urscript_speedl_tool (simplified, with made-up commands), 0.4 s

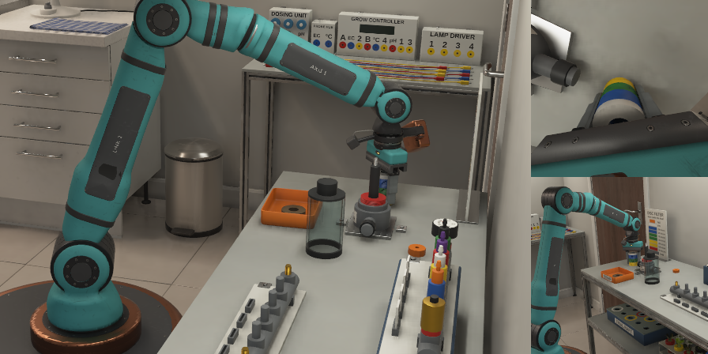R 298 745 1950, 0 100 0, -39 0 92, 55. Camera 767, 1 34 94, 100 -2 0

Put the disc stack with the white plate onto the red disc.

speedl(in_tool([0.020, -0.025, -0.197, 0.00, 0.01, -0.19]), a=5)
rq_move(151)
